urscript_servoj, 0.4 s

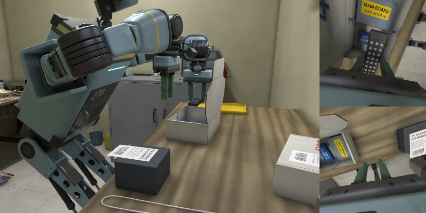R joints 138 48 -83 117 -73 102 -100, 438 -206 192, 0 -2 -100, -14 -99 2, 32. L joints 134 25 -93 99 100 -90 -24, 503 80 121, 0 0 -100, -99 13 0, 41. Torso joints 313. Base. Camera 617 -1002 353, -24 94 -24, 97 25 0
servoj([2.4115, 0.8325, -1.4560, 2.0399, -1.2723, 1.7784, -1.7522]) # right
rq_move(182) # right
servoj([2.3416, 0.4402, -1.6254, 1.7307, 1.7443, -1.5706, -0.4179]) # left
rq_move(159) # left
set_torso([0.313])
set_base([0.000, 0.000, 0.0000])

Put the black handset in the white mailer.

servoj([2.4128, 0.8313, -1.4555, 2.0400, -1.2713, 1.7790, -1.7511]) # right
servoj([2.3151, 0.2455, -1.6238, 1.6274, 1.7271, -1.5403, -0.3363]) # left
rq_move(172) # left
